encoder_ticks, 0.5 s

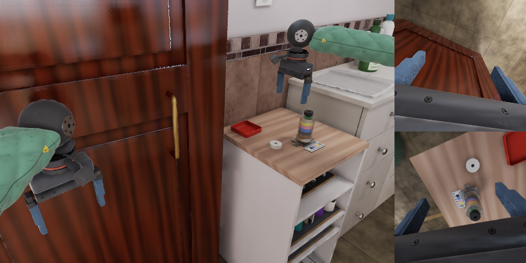R joints 130 62 -115 96 -71 99 -44, 744 -469 240, 0 1 -100, 97 -23 0, 110. L joints 112 55 -97 104 -76 97 -131, 751 313 171, 0 0 -100, 0 100 0, 110. Torso joints 443. Base. Camera 244 397 596, 67 -57 -47, -65 -76 -1
3527,2750,745,3146,1244,3169,1545,110,3317,2671,944,3226,1186,3154,557,110,443,0,0,2048

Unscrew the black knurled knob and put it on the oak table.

3571,2781,691,3120,1232,3176,1961,110,3317,2671,944,3226,1186,3154,557,110,442,0,0,2048
